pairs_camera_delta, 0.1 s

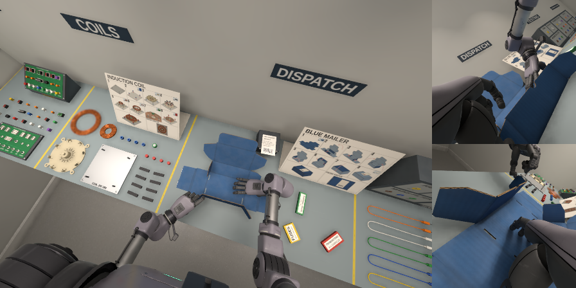R 183 265 896, 0 39 92, -99 -12 5, 96, tips 16 -38 106, 29 132 105, 5 134 105, -19 133 102, -45 123 84. L -88 270 811, 44 -14 89, -65 63 42, 29, tips 16 -16 108, 24 -77 110, 5 -44 74, -11 -40 66, -27 -38 60. Base. Camera 1788, 0 -36 -93

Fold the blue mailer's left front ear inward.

R: position x=+3 y=+9 z=+11 rotation rx=-1.9 ry=+4.7 rz=-0.8 thumb thumb_x=+0 thumb_y=+0 thumb_z=+0 index index_x=+0 index_y=+0 index_z=+0 middle middle_x=+0 middle_y=-21 middle_z=+13 ring ring_x=+0 ring_y=+0 ring_z=+0 little little_x=+0 little_y=+2 little_z=-3 | L: position x=+7 y=+4 z=+8 rotation rx=-0.2 ry=+0.1 rz=+0.3 thumb thumb_x=+0 thumb_y=+0 thumb_z=+0 index index_x=+0 index_y=+1 index_z=+0 middle middle_x=+0 middle_y=+0 middle_z=+0 ring ring_x=+0 ring_y=+0 ring_z=+0 little little_x=+0 little_y=+0 little_z=+0 | base forward=+0 left=+0 turn_left=+0.0
